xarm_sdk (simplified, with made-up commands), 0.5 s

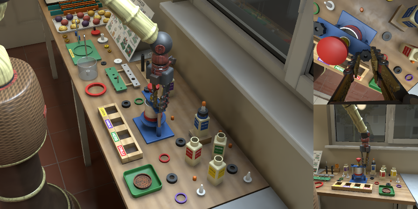R 678 -126 1036, 0 0 -100, 76 -65 0, 25. Base. Camera 515 -1274 2001, 10 76 -64, 99 -12 1
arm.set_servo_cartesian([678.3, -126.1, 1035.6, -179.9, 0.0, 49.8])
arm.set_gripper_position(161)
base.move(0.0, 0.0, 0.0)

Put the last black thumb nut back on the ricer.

arm.set_servo_cartesian([679.2, -124.5, 1036.2, -179.9, 0.0, 101.2])
arm.set_gripper_position(258)
base.move(0.2, 0.0, 0.0)
